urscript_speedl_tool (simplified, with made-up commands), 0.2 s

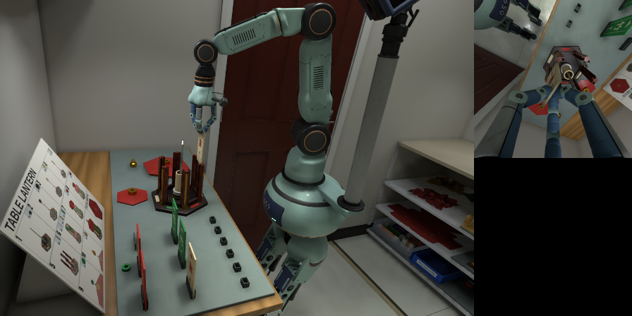R -81 337 969, 2 100 0, -93 2 -36, 0, tips 0 -11 147, 6 3 146, -5 4 146. Base. Camera 626, 5 40 91, 99 -13 0

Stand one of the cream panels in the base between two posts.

speedl(in_tool([0.000, 0.000, 0.027, 0.00, 0.00, 0.00]), a=5)
rq_move(230)
set_thumb([0.000, 0.000, 0.000])
set_index([0.000, 0.000, 0.000])
set_middle([0.000, 0.000, 0.000])
set_base([0.000, 0.000, 0.00])
